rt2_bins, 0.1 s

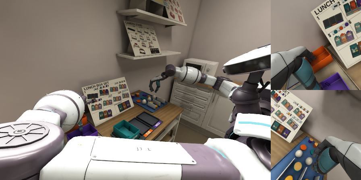R 751 -391 154, -1 0 -100, 100 5 -1, 17, tips 22 39 153, 34 77 154, 9 77 154. L 853 329 92, 0 -1 -100, -100 0 0, 119, tips 21 12 152, 34 -127 155, 9 -128 155. Base. Camera 178 552 628, 60 -69 -41, -73 -68 7

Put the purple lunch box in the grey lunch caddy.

0 128 128 128 128 128 128 218 128 128 128 128 128 128 128 128 128 121 128 133 128 128 128 29 128 127 128 128 129 128 128 130 128 128 128 128
